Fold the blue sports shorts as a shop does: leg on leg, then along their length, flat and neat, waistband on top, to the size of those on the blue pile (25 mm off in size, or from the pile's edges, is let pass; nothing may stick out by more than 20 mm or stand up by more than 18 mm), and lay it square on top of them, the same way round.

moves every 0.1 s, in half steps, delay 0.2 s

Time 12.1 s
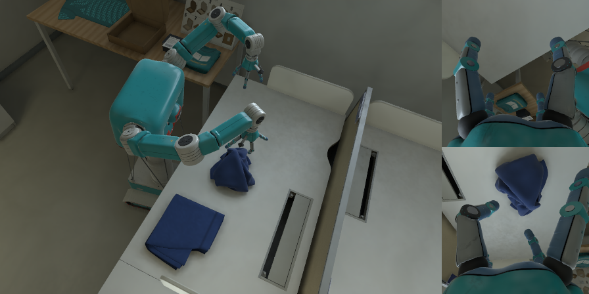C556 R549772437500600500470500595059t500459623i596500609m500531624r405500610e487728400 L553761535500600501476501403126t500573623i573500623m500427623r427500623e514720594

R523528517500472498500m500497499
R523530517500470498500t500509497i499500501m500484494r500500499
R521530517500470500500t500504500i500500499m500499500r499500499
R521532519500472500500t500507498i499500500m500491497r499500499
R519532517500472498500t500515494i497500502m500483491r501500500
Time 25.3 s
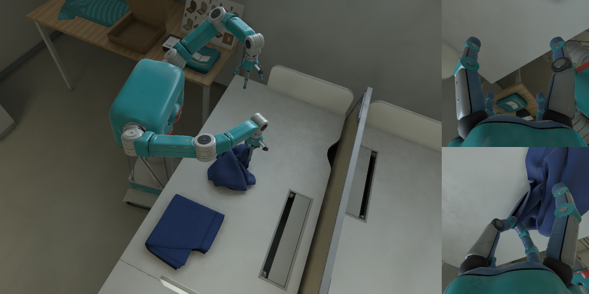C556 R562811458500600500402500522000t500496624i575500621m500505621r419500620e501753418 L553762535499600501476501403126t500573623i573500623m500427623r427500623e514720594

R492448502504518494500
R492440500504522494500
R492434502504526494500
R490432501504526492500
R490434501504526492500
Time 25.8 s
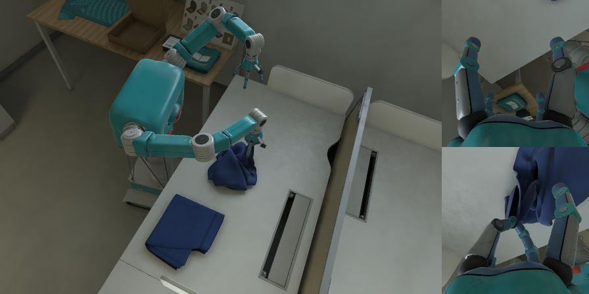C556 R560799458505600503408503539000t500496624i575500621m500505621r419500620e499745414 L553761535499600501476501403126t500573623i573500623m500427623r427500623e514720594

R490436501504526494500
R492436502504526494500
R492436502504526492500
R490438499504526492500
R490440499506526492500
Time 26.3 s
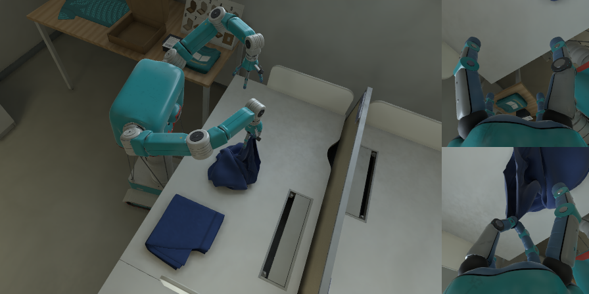C556 R559784459512599505419507558000t500496624i575500621m500505621r419500620e495737412 L553762535499600501476501403126t500573623i573500623m500427623r427500623e514720594

R492440502506526492500
R492442502504524492500
R492444500504524494500
R492446500504526494500
R492448500504526492500
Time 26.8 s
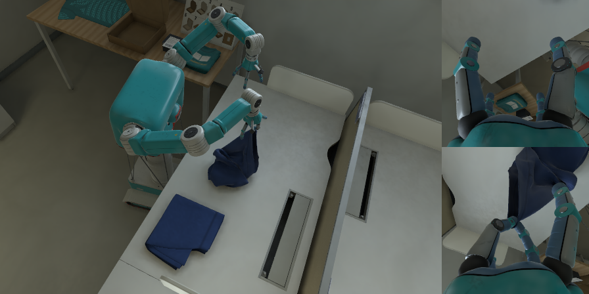C556 R557768459521598506437509577000t500496624i575500621m500505621r419500620e491728410 L553762535499600501476501403126t500573623i573500623m500427623r427500623e514720594

R490448499508524492500
R490450499512524495500
R492452500514524497500
R494454500516522497500
R492456500516522495500
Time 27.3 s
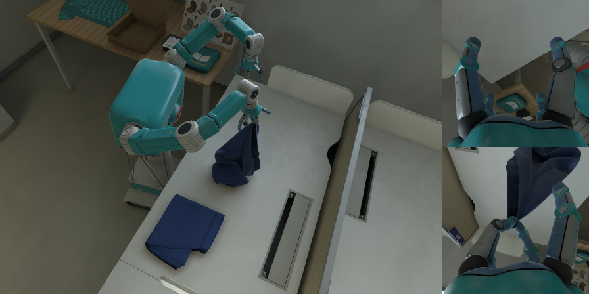C556 R555754458528596507457506590000t500496624i575500621m500505621r419500620e487722410 L553761535499600501476501403126t500573623i573500623m500427623r427500623e514720594

R490458499514522495500
R490458499514522497500
R492458500514522497500
R494460498514524495500
R492460500514524495500
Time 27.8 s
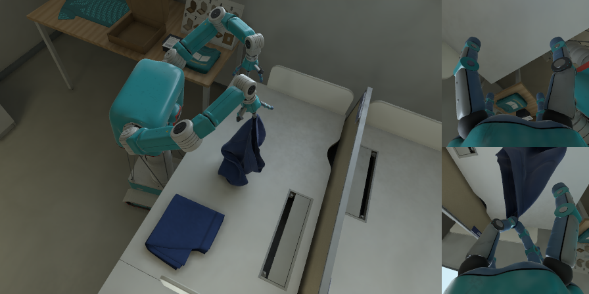C556 R554742458533593515480492598000t500496624i575500621m500505621r419500620e483717408 L553761535499600501476501403126t500573623i573500623m500427623r427500623e514720594

R490462499514522497500
R492462500514522497500
R492460498516522495500
R490460499516522495500
R490460499514522497500
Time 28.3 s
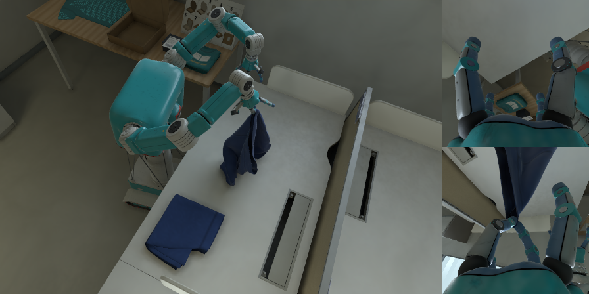C556 R553732458541589519501479598000t500496624i575500621m500505621r419500620e479713406 L553762535499600501476501403126t500573623i573500623m500427623r427500623e514720594

R492460500514522497500
R492460498514524495500
R490460497514524495500
R490456499514522495500
R492456500514522497500
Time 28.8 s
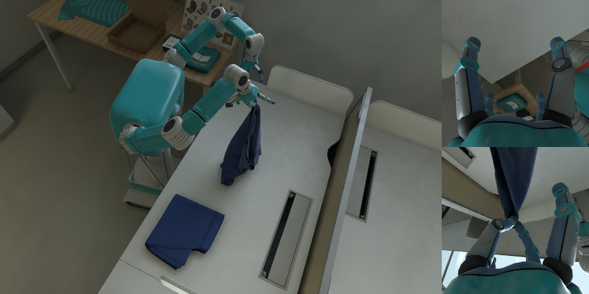C556 R551723457548585521519466592000t500496624i575500621m500505621r419500620e476710405 L553762535499600501476501403126t500573623i573500623m500427623r427500623e514720594

R492454498514522497500
R490452497514522495500
R490450497516522495500
R490448497518520495500
R490446497520518493500
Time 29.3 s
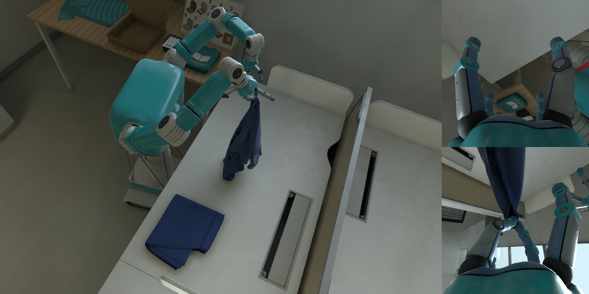C556 R550711457556580522538452579000t500496624i575500621m500505621r419500620e471705407 L553762535499600501476501403126t500573623i573500623m500427623r427500623e514720594

R488444497520516493500e478482503
R488444497520516493500e465470512
R488440497520516493500e451458523
R488436495520518493500e448456529
R488436495520518493500e454462533
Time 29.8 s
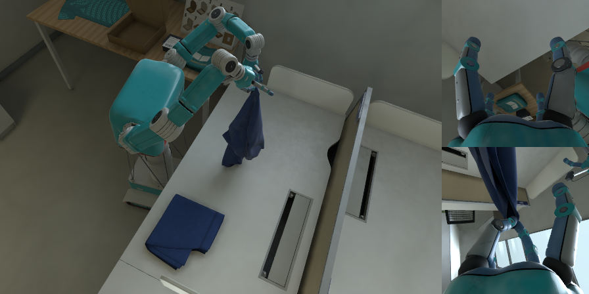C556 R548697456564572526547436561000t500496624i575500621m500505621r419500620e463698410 L553762535499600501476501403126t500573623i573500623m500427623r427500623e514720594

R490436493520516493500e462470538
R490434493520516493500e468476540
R488438495518514493500e476482541
R488444497516514493500e484488537
R492456498514512495500e492494532
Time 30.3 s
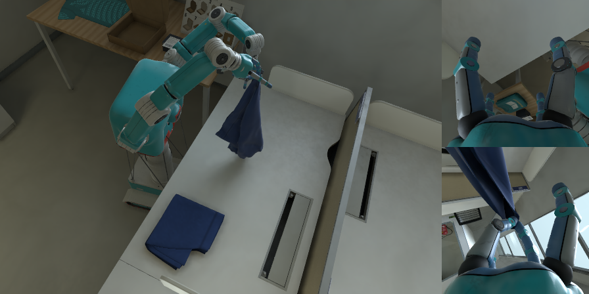C556 R546679454573563528551423539000t500496624i575500621m500505621r419500620e453690420 L553761535499600501476501403126t500573623i573500623m500427623r427500623e514720594

R494466498510506497500e497496522
R496480498
R496490500502502498500
hold
hold
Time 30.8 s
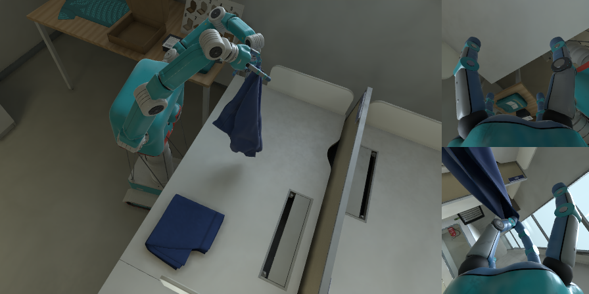C556 R545671453576558529551419528000t500496624i575500621m500505621r418500620e452689425 L553761535500600501476501403126t500573623i573500623m500427623r427500623e514720594

hold
hold
hold
hold
hold
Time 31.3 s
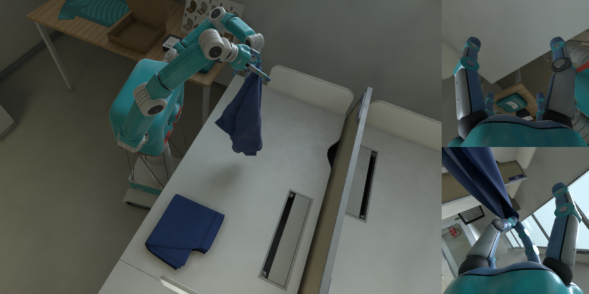C556 R545671453577557529551418528000t500496624i575500621m500505621r418500620e452689425 L553762535499600501476501403126t500573623i573500623m500427623r427500623e514720594

hold
hold
hold
hold
hold
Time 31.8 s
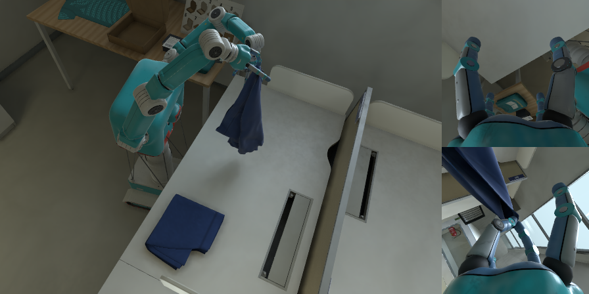C556 R545671453577557529551418528000t500496624i575500621m500505621r418500620e452689425 L553761535499600501476501403126t500573623i573500623m500427623r427500623e514720594

hold
hold
hold
hold
hold
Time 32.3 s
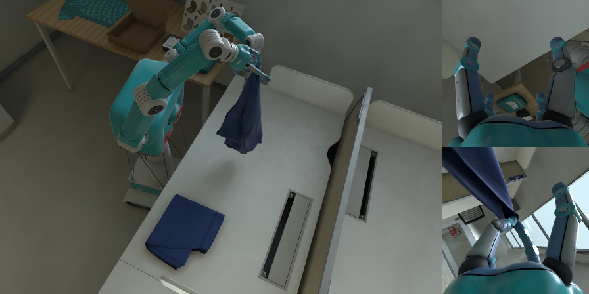C556 R545671453577557529551418528000t500496624i575500621m500505621r418500619e452689425 L553761535499600501476501403126t500573623i573500623m500427623r427500623e514720594

hold
hold
hold
hold
hold
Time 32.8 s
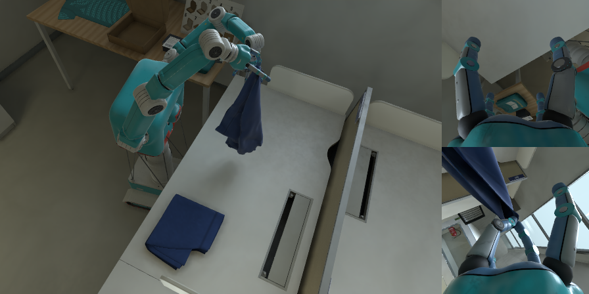C556 R545671453577557529551418528000t500496624i575500621m500505621r418500619e452689425 L553761535499600501476501403126t500573623i573500623m500427623r427500623e514720594

hold
hold
hold
hold
hold
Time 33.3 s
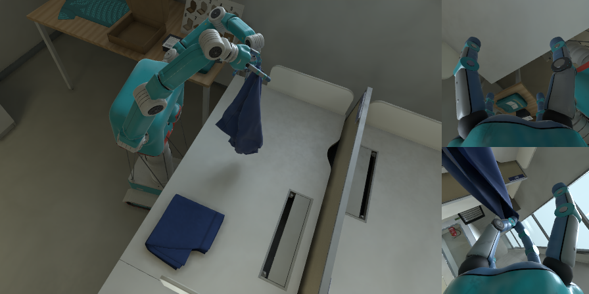C556 R545671453577557529551418528000t500496624i575500621m500505621r418500619e452689425 L553761535499600501476501403126t500573623i573500623m500427623r427500623e514720594

hold
hold
hold
hold
hold
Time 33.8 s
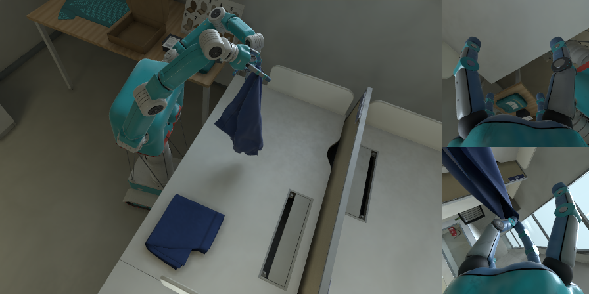C556 R545671453577557529551418528000t500496624i575500621m500505621r417500619e452689425 L553761535499600501476501403126t500573623i573500623m500427623r427500623e514720594

hold
hold
hold
hold
hold
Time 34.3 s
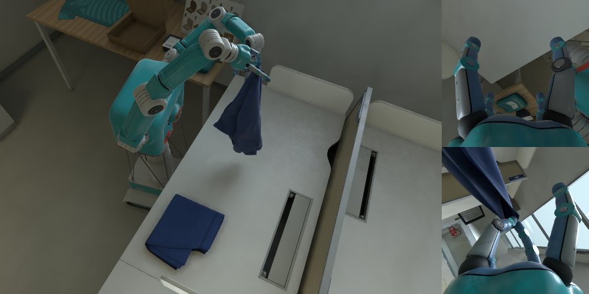C556 R545671453577557529551418528000t500496624i575500621m500505621r417500619e452689425 L553761535499600501476501403126t500573623i573500623m500427623r427500623e514720594

hold
hold
hold
hold
hold
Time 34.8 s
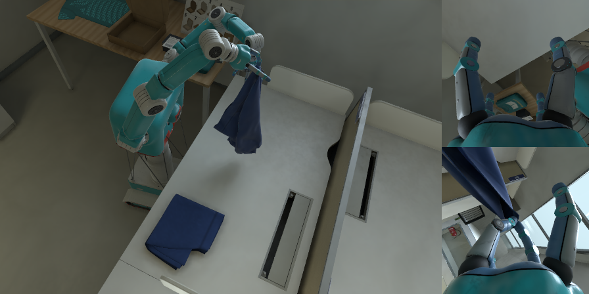C556 R545671453577557529551418528000t500496624i575500621m500505621r417500619e452689425 L553761535499600501476501403126t500573623i573500623m500427623r427500623e514720594

hold
hold
hold
hold
hold
